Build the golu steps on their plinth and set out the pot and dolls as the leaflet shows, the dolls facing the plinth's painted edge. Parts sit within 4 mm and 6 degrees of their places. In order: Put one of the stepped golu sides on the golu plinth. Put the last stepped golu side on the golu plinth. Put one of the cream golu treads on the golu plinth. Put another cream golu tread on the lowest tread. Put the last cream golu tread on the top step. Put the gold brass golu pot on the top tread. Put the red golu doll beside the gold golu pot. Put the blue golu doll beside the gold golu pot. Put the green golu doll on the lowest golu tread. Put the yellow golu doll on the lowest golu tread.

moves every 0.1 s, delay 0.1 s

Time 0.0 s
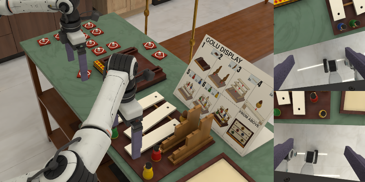C541 R491687409500600500549500413128e469632338 L445687495500600500549500413128e371631507

hold
R500497500 L500498500
R500491500e500491500 L500491500e500491500
R500483500e500482500 L500482500e500482500
R500477500e500478500 L500476500e500477500
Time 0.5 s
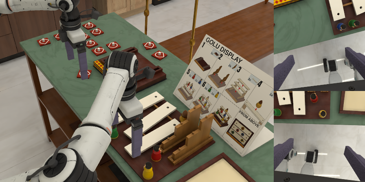C541 R492683409500600500549500413128e469628338 L445683495500600500549500413128e371627507

R500473500e499477501 L500474500e500477499
R500477500e499478501 L500477500e500478499
R499481500e500480500 L500480500e500480500
R500481500e500480500 L500480500e500480500
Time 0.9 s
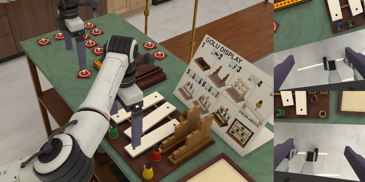C541 R491672409500600500549500413128e469618339 L445673495500600500549500413128e371618506

R500480500e500480500 L500481500e500481501
R500485500e501482499 L500486500e500482502
Re501490499 L500494500e499489502
hold
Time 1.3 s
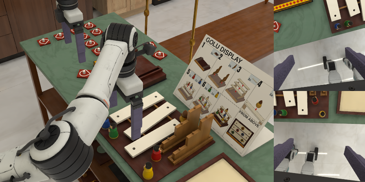C541 R491666409500600500549500413128e469611338 L444667495500600500549500413128e371610507

hold
hold
hold
R500499500 L500499500 B501500499
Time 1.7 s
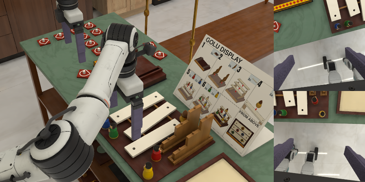C541 R491666409500600500549500413128e469611338 L444667495500600500549500413128e371611507

B507500495
B519500487
B533499477
R503502500 B545499468
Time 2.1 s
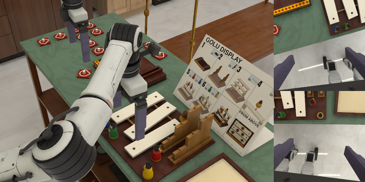C541 R498666408500600501545500411128e474611338 L455666495501600500545500411128e382611510

L503501500 B554498462
B559498459
L501500499 B561498457
B559498458
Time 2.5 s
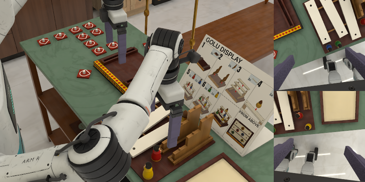C541 R523666401500600500534500406128e489611335 L491667493500600500534500406128e420611517

B554498462
B546498468
B535499475
B522499484
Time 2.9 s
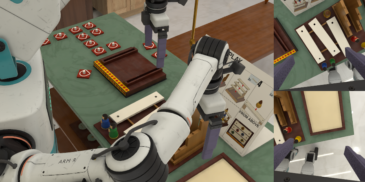C541 R543667394500600501524501403128e502611331 L520667489500600500525500403128e452611519

R498499501 L497499501 B509500493
L497499501
hold
hold
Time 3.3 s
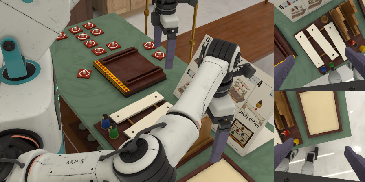C541 R544666393500600500523500403128e503611331 L522667488500600500523500403128e455611519

hold
hold
hold
L501503498500491501496
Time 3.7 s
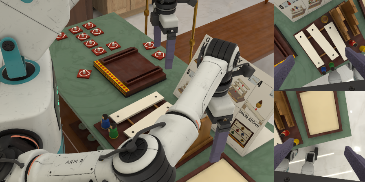C541 R544666393500600500523500403128e503611331 L522667488500600500525500403128e455611519

L504507495499482502488
L507511492499472502500
L508514491498465503480
L508515489497462503500
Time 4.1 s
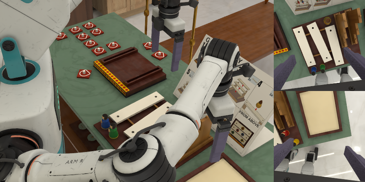C541 R544666393500600500523500403128e504611331 L525672485496600497565500424108e458612517

L509515489497460503492e507501493
L510515489497460502500e505500494
L510514489497460501492e504501497
L510515489496460501500e502502499
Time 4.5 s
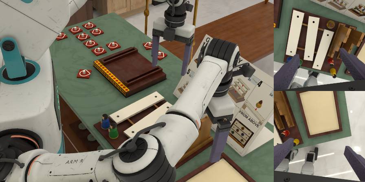C541 R544666393500600500523500403128e504611331 L529679480497599490597500474092e461612514

L510515489496460500492
L511515490496460500500
L511515490496460499492
L511516490496460498500
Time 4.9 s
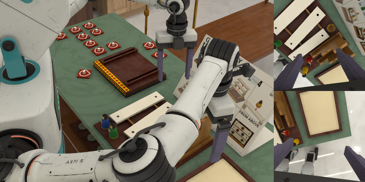C541 R544666393500600500523500403128e504611331 L534685476504599485596500527076e462613514

L512515490496460498492e498495499
L512514491496460498500
L512514491497460497492
L512515491498460496500e502496494
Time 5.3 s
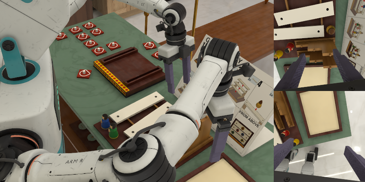C541 R544666393500600500523500403128e504611331 L539691472516598487564500577060e461611513

L512515492498460496492e505498492
L511515493498459496500e508500490
L511514493499459496492e511501486
L511514493500460496500e514504483
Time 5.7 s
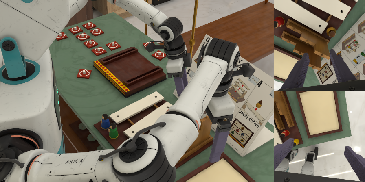C541 R544666393500600500523500403128e504611331 L544698469527596498508500600044e465611508

L510515494500460496493e516505479
L509514494500462496500e517508478
L508513495501466496497e516508477
L506510496501473497500
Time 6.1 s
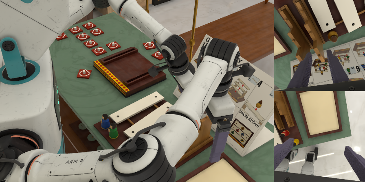C541 R544666393500600500523500403128e504611331 L548704466529595515454500589034e472614499

L504507498501481498500
L502503499501490499500
hold
hold
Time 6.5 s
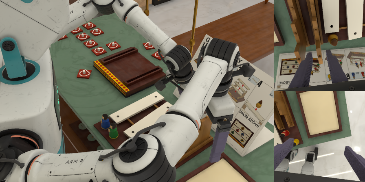C541 R544666393500600500523500403128e504611331 L549706465527594521439500579034e475615493

hold
hold
L500515500
L500531499e508522504
L500542499e510529503
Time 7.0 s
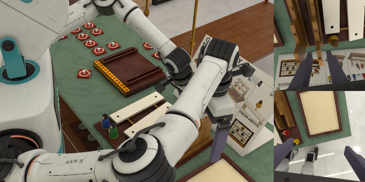C541 R544666393500600500523500403128e504611331 L549714465527594521439500580034e477619494

L500543500
L499539499e507525500
L500529499e505523502
L500516500e502515503
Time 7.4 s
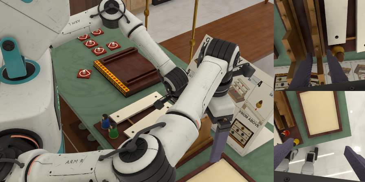C541 R544666393500600500523500403128e504611331 L549728465527594521439500579034e480630494

L500505500
hold
L500500500500500500466
hold
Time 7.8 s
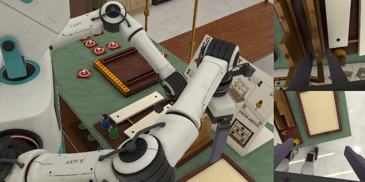C541 R544666393500600500523500403128e504612331 L549730465527594521439500579034e480632494

hold
hold
hold
hold
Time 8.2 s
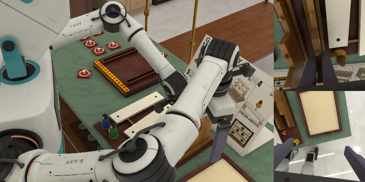C541 R544666393500600500523500403128e504612331 L549730465527594521439500579012e480632494

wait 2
L500482501
L498464503
L494453514
L487454526
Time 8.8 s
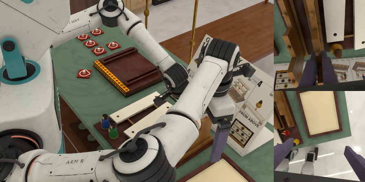C541 R544666393500600501523500403128e504612331 L548717467527594521439500580012e477625498

L481464540
L476478550
L474490556500501500500e464490542
L473497556e462501543
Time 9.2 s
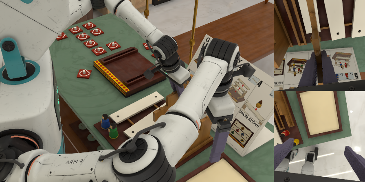C541 R544666393500600501523501403128e504612331 L538706487528594520440501580012e462617516

L473501556e461513543
L473503557e460517539
L474504556500500501500e458520535
L473504556
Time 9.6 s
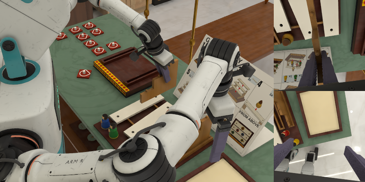C541 R544667393500600501523501403128e504611331 L525708515528594520441501580012e444624533

L473504556
L474503556e456522521
L474503557
L473503557
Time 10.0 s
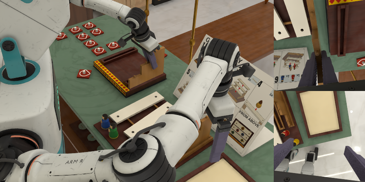C541 R544667393500600501523501403128e504612331 L514709536528594520441501580012e424633543

L473503556
L474503556501500500500
L474503556
L474504556
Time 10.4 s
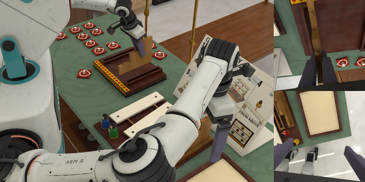C541 R544666393500600501523501403128e504612331 L501711564528594520441500581012e409640545

L473504556
L473503555500501500500
L476502551
L479502545
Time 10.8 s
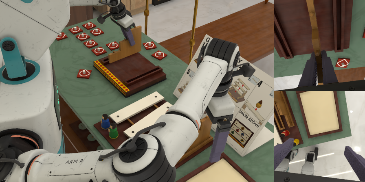C541 R544666393500600500523500403128e504612331 L489712587528594519442501581012e402644545

L485502534
L489501523
L495500511
hold
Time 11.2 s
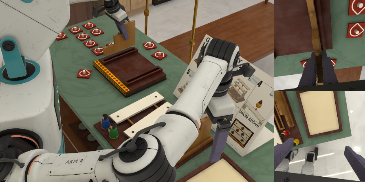C541 R544666393500600500523500403128e504611331 L485713595528594519442501581012e401644545

L500499500
hold
hold
hold
L500511500
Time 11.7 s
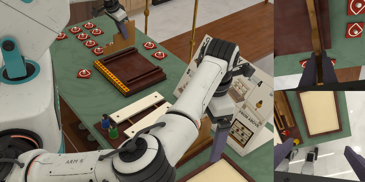C541 R544666393500600500523500403128e504611331 L485713595528594520442500581012e401644545

L499522500
L499523500
L500517500
L500513499
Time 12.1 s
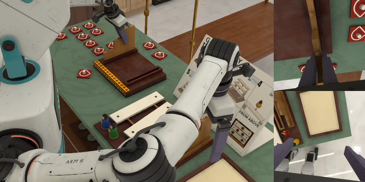C541 R544666393500600500523500403128e504611331 L485722595528594520441500581012e402645545

L500512499
L500508500
hold
L499502500500500501500
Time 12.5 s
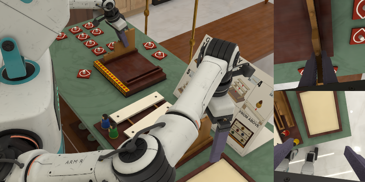C541 R544666393500600501523500403128e504611331 L485724595528594520441500581012e403645545

hold
hold
L499503500500500500518
hold
hold
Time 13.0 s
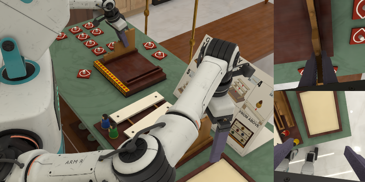C541 R544666393500600500523500403128e504611331 L485724595528594520441500581012e403645545

hold
hold
hold
hold
L500482500
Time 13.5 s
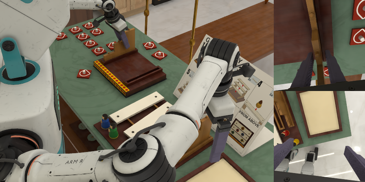C541 R544666393500600500523500403128e504611331 L485725595528594520441500581030e403645545

L501463499
L503449495
L506445488
L514455471
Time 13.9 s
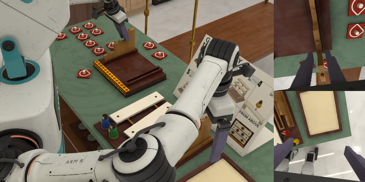C541 R544666393500600500523500403128e504611331 L486708593528594520442500581030e401644545

L523471454
L528485445e514490500
L529494442e517488500
L529500442e522489500
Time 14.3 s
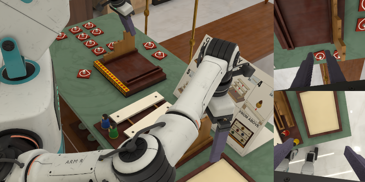C541 R544666393500600500523500403128e504611331 L498697571528594521441499581030e405640545

L529504441e525489499
L529505441499500500500e531486497
L529504442499499500500
L529504442
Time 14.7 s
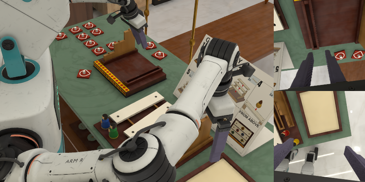C541 R544667393500600500523500403128e504611331 L509698549527594521441499581030e418634544

L529505441499500500503
L529504441e544486485
L529504441e545486481
L529504442e546489477
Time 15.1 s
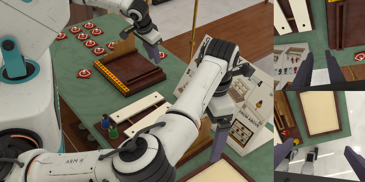C541 R544666393500600500523500403128e504611331 L522700523527594521440499580030e438629538

L529504442e546492473
L529503442
L528504442
L529504442500500499500
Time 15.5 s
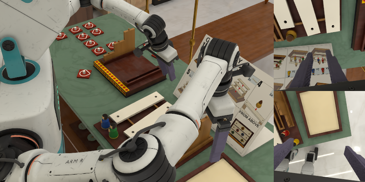C541 R544666393500600500523500403128e504611331 L535702498527594521440500580033e458626524

L529504442
L529504441
L528504443e533504450
L526503448e527504451
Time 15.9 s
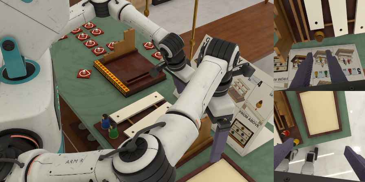C541 R544667393500600500523500403128e504611331 L549704469527594521440499580033e475628504

L523503455500500499500e520506456
L518502466
L512501478
L506500490499500499500
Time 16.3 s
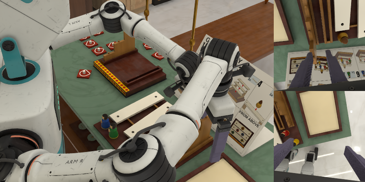C541 R544667393500600500523500403128e504611331 L557705454527594521440499580033e482631487

L502500497
hold
hold
L501515501
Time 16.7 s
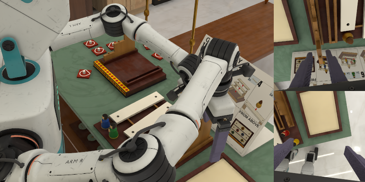C541 R544666393500600500523500403128e504611331 L558705453527594520440500580033e482631487

L501531501
L501543500
L501544500
L500539500
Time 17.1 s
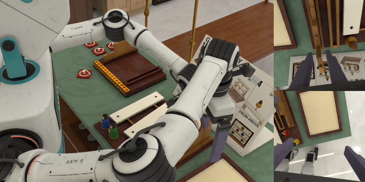C541 R544666393500600500523500403128e504611331 L558719453527594520440500580033e484639486

L500530500
L500517500
hold
hold
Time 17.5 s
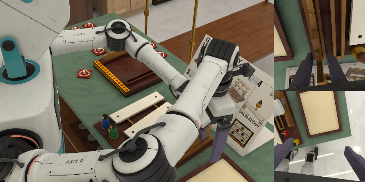C541 R544666393500600500523500403128e504611331 L558730453527594520440500580033e484644485

L500499500500500500467
hold
hold
hold
hold
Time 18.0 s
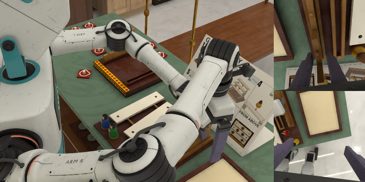C541 R544666393500600500523500403128e504611331 L558730453527594520440500580012e484644485

hold
hold
hold
L500482501
L499463504
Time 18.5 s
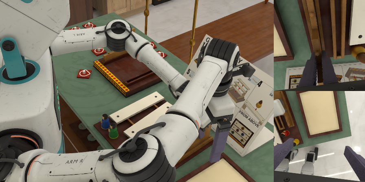C541 R544667393500600500523500403128e504611331 L558727453527594520440500580012e484643486

L494452516
L487454529
L481466544
L477481554e474482548
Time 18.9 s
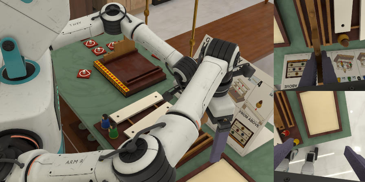C541 R544666393500600501523501403128e504611331 L553709465528594520440501580012e478631499

L475493559e470489549
L475500560e467496547
L475504560501501501500e466501543
L475505560e463503540
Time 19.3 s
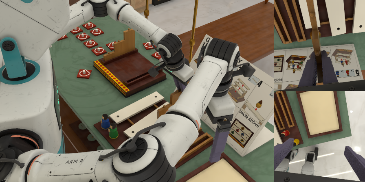C541 R544666393500600501523501403128e504612331 L541708494528594520441500581012e464629520

L475505559e462505536
L475505559e459506533
L475505560e459508529
L475505559500500500500e459508525
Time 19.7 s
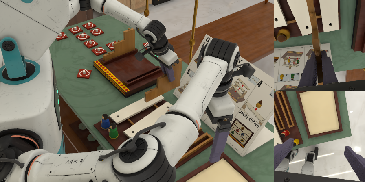C541 R544667393500600501523501403128e504612331 L530710520528594520441500581012e446631534

L475505559e459508521
L476505558500501500500e461509517
L476505556
L478504551
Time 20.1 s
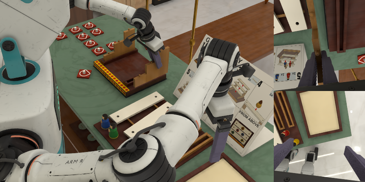C541 R544667393500600500523500403128e504612331 L520712541528594520442501581012e428636542

L483503541
L488502529
L494500515
hold
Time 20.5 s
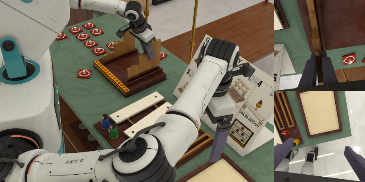C541 R544666393500600500523500403128e504612331 L514713555528594520442501581012e421638544

hold
hold
L500511500
L500521500
